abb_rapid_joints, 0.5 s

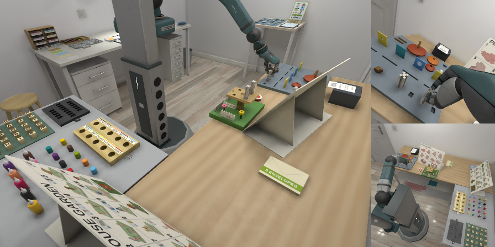R joints 74 70 67 4 20, 283 -691 874, 21 0 -98, 0 -100 0, 2, tips 15 36 124, 16 62 125, 6 44 68. Torso joints 748. Base. Camera -862 -1003 1357, 60 51 -62, 63 -77 -2
MoveAbsJ [74.1,70.4,67.1,3.7,19.9], vmax, fine, tool0;
g_MoveTo 1.7;
Set_thumb [15.5,35.9,124.0];
Set_index [15.7,61.7,125.2];
Set_middle [6.3,43.5,67.7];
Set_torso [748.1];
Set_base [0.0,0.0,0.0];

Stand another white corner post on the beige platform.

MoveAbsJ [74.9,66.0,69.7,5.5,19.9], vmax, fine, tool0;
g_MoveTo 0.0;
Set_thumb [16.2,43.5,122.0];
Set_index [16.8,53.4,122.9];
Set_middle [6.3,43.6,63.2];
Set_base [-0.1,0.0,0.0];
